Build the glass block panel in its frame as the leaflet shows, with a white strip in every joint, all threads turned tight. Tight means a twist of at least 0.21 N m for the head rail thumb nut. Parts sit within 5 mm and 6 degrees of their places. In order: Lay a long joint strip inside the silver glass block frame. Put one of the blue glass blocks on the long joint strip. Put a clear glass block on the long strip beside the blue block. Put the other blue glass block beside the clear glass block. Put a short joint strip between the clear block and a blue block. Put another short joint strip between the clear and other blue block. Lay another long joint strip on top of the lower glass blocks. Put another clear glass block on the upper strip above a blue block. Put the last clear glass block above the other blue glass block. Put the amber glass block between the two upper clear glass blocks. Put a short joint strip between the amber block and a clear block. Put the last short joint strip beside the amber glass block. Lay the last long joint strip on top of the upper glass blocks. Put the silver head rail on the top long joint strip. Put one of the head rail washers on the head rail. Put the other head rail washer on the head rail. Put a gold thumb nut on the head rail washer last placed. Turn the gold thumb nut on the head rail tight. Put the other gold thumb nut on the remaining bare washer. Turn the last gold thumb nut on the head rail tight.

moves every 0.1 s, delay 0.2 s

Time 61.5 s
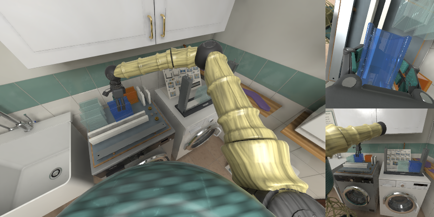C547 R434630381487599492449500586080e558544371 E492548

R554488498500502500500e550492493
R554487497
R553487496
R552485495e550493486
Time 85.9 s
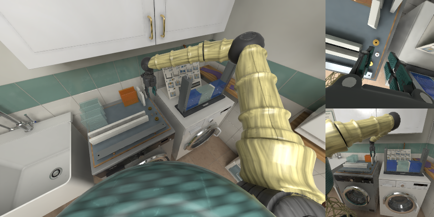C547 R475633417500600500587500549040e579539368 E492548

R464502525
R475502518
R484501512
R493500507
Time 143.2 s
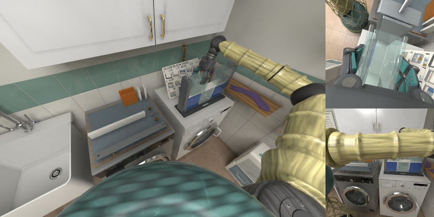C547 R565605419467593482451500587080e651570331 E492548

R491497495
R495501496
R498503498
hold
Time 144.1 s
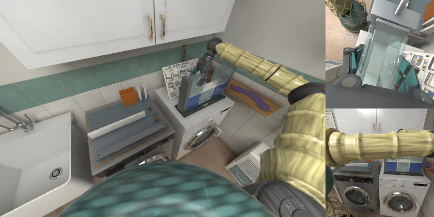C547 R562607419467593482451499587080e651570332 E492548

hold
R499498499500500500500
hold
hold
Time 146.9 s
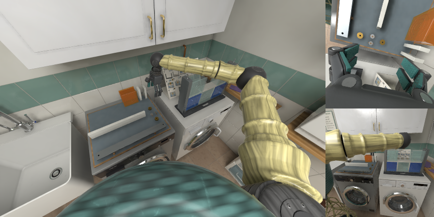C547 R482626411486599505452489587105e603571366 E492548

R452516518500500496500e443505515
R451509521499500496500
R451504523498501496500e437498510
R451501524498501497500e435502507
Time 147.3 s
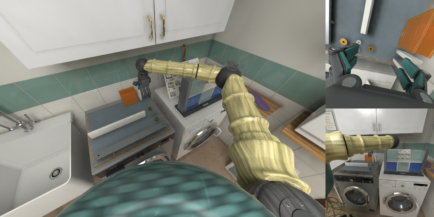C547 R461634419492600504451492587105e578573372 E492548

R452498525499500497500
R453498525499500496500e433496499
R457499523
R463498521501500498500
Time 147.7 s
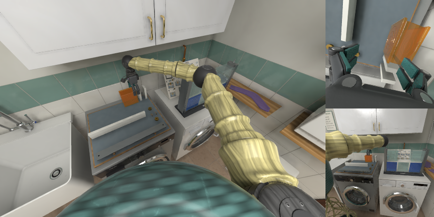C547 R440633429498600500452499587105e549572374 E492548

R473497516501500499500
R482499510
R492499506
hold
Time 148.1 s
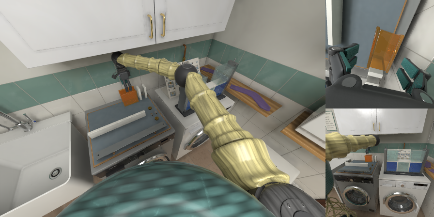C547 R427632436500600500451500587105e530570372 E492548

R501500501
hold
hold
hold
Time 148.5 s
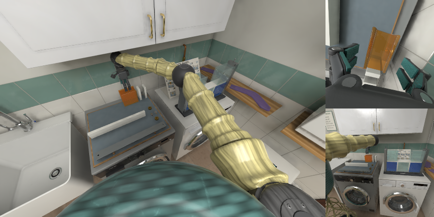C547 R427632437500600500452500587105e529570372 E492548

R501500501
hold
hold
hold
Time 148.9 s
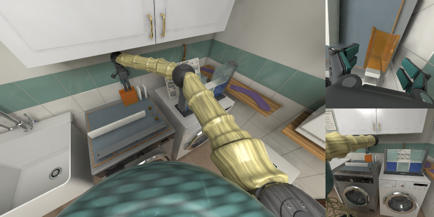C547 R427632437500600500452499587105e529570372 E492548

R499511500
R499522499500499500500
R499529499
R500529500e497518500
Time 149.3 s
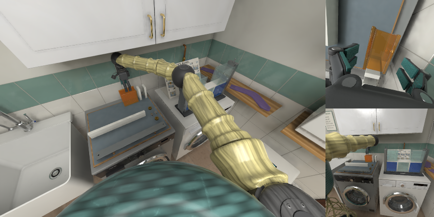C547 R427635437500600500451500587105e529571372 E492548

R500526500
R500521500
R500511500
hold
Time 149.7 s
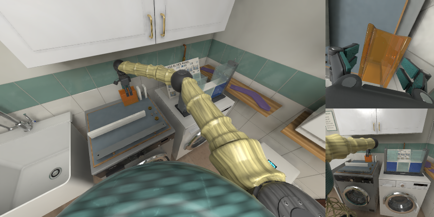C547 R427648437500600500451500587105e527578371 E492548

hold
R501499500500500500465
R500500500
hold
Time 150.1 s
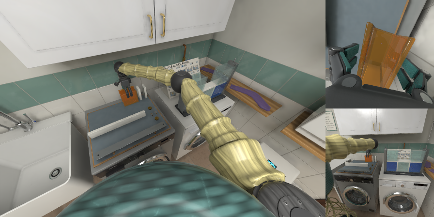C547 R427649437500600500451500587101e528578371 E492548

hold
hold
hold
hold
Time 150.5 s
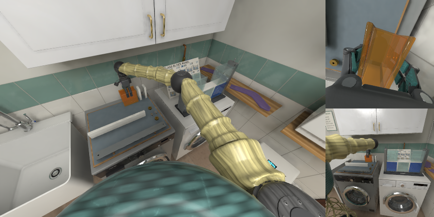C547 R427649437500600500451500587080e527578371 E492548

R500493499
R501485498
R504476492e512490503
R509470485499500501500
R517470473
R524474466499500501500e546485507
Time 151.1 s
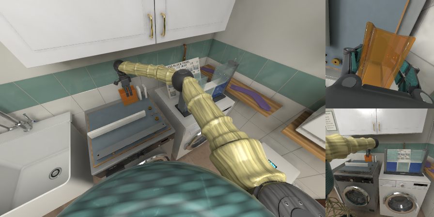C547 R428644434500600500451500587080e533575372 E492548

R531480462499500501500e553490506
R536484462e554495503
R541485466
R544486470
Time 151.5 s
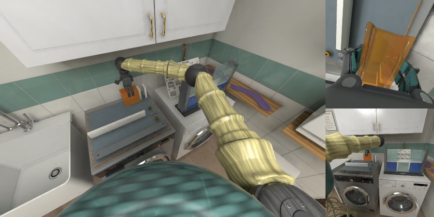C547 R439636420498600500451499587080e555571374 E492548

R546484475500501499500e551491496
R548484477
R548484478500500499500
R549484478500500499500e551491489
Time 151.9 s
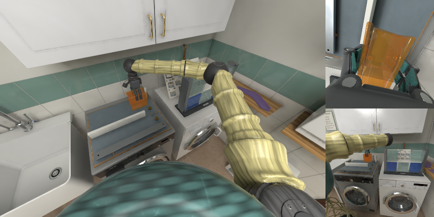C547 R458631408499600500452499588080e577567372 E492548

R548483478e550494487
R548483479e549493485
R547482479e548493483
R547483478
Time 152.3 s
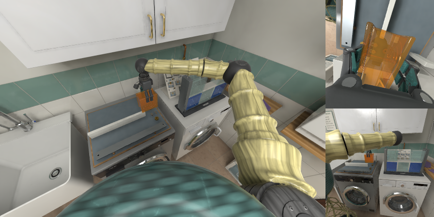C547 R479626398500600501452499587080e599564366 E492548

R547482478
R547481478500500499500e545492477
R548481479e547496474
R548482480e544494472
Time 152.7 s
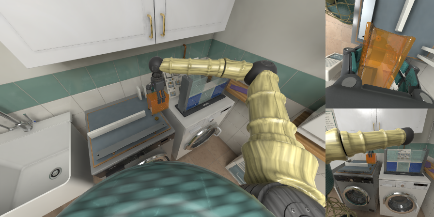C547 R500620389500600501452499587080e619561357 E492548

R549482482e545494469
R550483484e545496466
R551484487e543498464
R551485490501500499500e541500463
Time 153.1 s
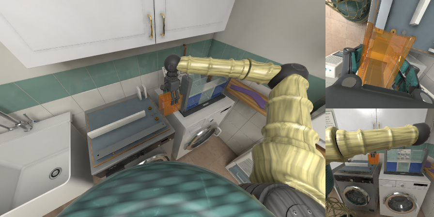C547 R518615381501600501451499587080e634559347 E492548

R552485496
R551486501500500500500
R551487508
R550488515500500500500e527506467
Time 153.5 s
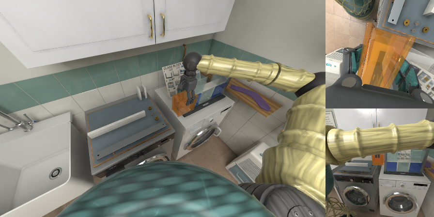C547 R543610377501600502451499587080e655559326 E492548

R548489521
R547490525
R545489528
R544489529
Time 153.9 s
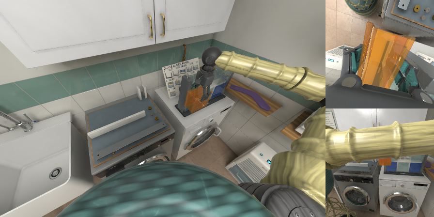C547 R565607384500600501451499587080e664561314 E492548

R544490530500500500500e507503489
R543491530e506505491
R543491530
R542491530
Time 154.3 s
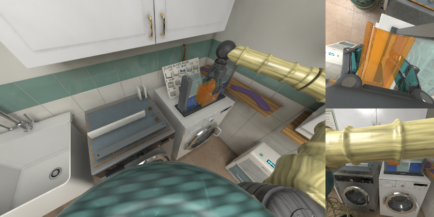C547 R585604396500600501451499587080e667562309 E492548

R537492528
R531493525500501500500
R522493519
R514494512
